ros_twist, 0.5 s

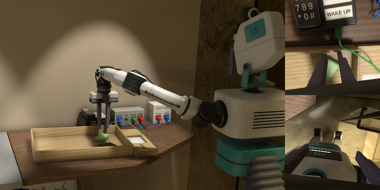R 216 -50 359, 0 0 -100, 0 -100 0, 128. L 457 552 59, 0 0 -100, 5 -100 0, 27. Base. Camera -1369 1053 642, 91 -35 -22, -35 -94 4

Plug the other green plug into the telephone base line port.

right_twist: {linear: {x: 0.000, y: 0.000, z: 0.000}, angular: {x: 0.00, y: 0.00, z: 0.00}}
right_gripper: {position: 0.128}
left_twist: {linear: {x: -0.097, y: -0.006, z: 0.141}, angular: {x: 0.00, y: -0.01, z: 0.00}}
left_gripper: {position: 0.067}
cmd_vel: {linear: {x: 0.000, y: 0.000}, angular: {z: 0.000}}
